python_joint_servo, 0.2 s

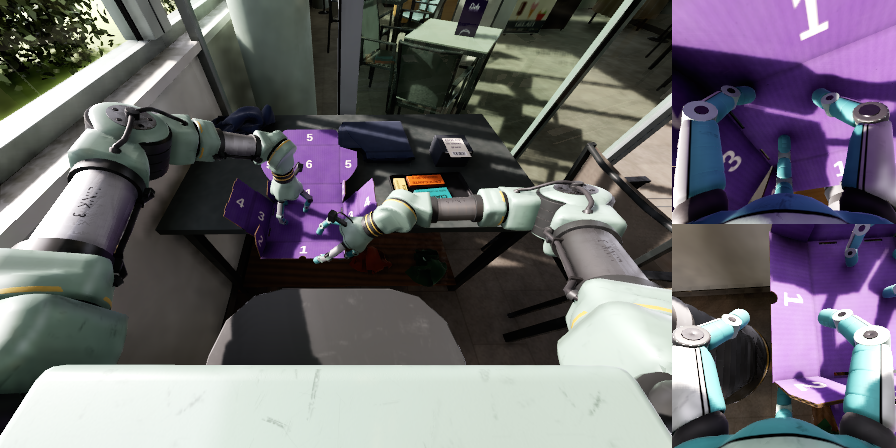R joints 71 35 -101 113 -114 38 -81, 403 25 852, 1 71 -71, 84 -38 -37, 90, tips 0 -51 147, 44 25 147, -50 29 147. L joints 91 19 -124 74 -97 69 -49, 567 147 817, -1 1 -100, 15 -99 -1, 74, tips 0 44 146, 40 -21 146, -40 -23 147. Torso joints 377. Base. Camera 94 -1 1402, 58 0 -81, 0 -100 0
right.servo_j([1.244, 0.611, -1.761, 1.976, -1.983, 0.660, -1.406])
right.gripper.move(0.090)
right.move_thumb(0.000, -0.051, 0.147)
right.move_index(0.044, 0.025, 0.147)
right.move_middle(-0.050, 0.029, 0.147)
left.servo_j([1.597, 0.336, -2.164, 1.292, -1.699, 1.212, -0.862])
left.gripper.move(0.074)
left.move_thumb(0.000, 0.044, 0.146)
left.move_index(0.040, -0.021, 0.146)
left.move_middle(-0.040, -0.023, 0.147)
torso.move(0.377)
base.move(0.000, 0.000, 0.000)

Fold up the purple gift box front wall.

right.servo_j([1.302, 0.564, -1.728, 1.979, -2.058, 0.795, -1.195])
right.gripper.move(0.076)
right.move_thumb(0.000, -0.052, 0.147)
right.move_index(0.045, 0.025, 0.147)
right.move_middle(-0.043, 0.025, 0.147)
left.servo_j([1.565, 0.333, -2.166, 1.277, -1.708, 1.183, -0.860])
left.gripper.move(0.076)
left.move_thumb(0.000, 0.049, 0.147)
left.move_index(0.044, -0.017, 0.147)
left.move_middle(-0.034, -0.022, 0.148)
